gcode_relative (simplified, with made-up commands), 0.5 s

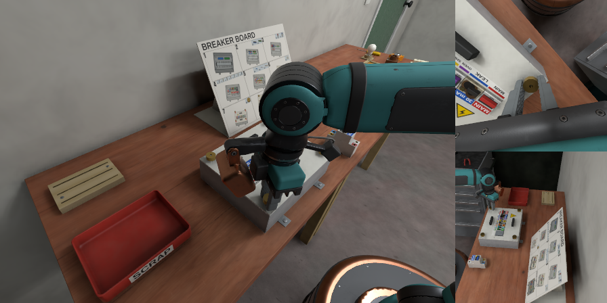R 526 71 85, 0 0 -100, -62 78 0, 24. Base. Camera 488 373 460, 31 -69 -66, -90 -43 3

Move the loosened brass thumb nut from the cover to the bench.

G91 G1 X-0.3 Y-0.4 Z1.2 A0.1 B0.0 C55.1 S0.1
